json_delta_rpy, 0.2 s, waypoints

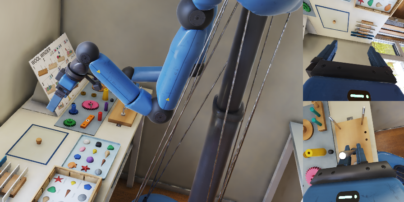R 348 -353 62, 0 -53 -85, -100 0 0, 20. L 482 285 356, 43 0 -90, 0 100 0, 94. Base. Camera 31 1371 1071, 10 -86 -50, -97 -20 15

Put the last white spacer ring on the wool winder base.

{"right": {"position": {"x": 0.1, "y": 0.0, "z": -17.2}, "rotation": {"roll": 0.1, "pitch": -0.1, "yaw": 0.1}, "grip": 0.00}, "left": {"position": {"x": 0.1, "y": -0.1, "z": -0.1}}}
